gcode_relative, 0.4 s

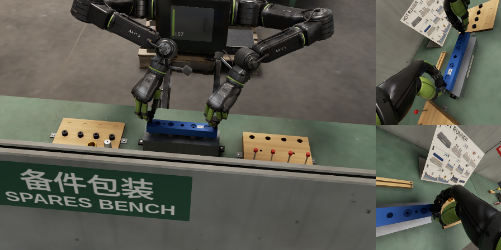R 503 -105 940, 0 1 -100, 83 -55 0, 19, tips 14 30 124, 23 65 125, 6 63 125, -10 42 56, -22 41 51. L 501 116 941, -1 1 -100, -75 66 1, 20, tips 16 -30 124, 24 -64 125, 6 -65 125, -10 -42 56, -22 -41 51. Base. Camera 1546 74 1869, -73 -3 -68, -8 100 4

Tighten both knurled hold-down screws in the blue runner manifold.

T1 G91 G1 X0.8 Y1.4 Z0.0 A0.2 B-0.2 C-35.2 S4.6
T2 G91 G1 X0.7 Y-0.7 Z-0.8 A-0.2 B-0.1 C-35.4 S4.4
T2 M100 (index) 0.2 -0.9 0.0
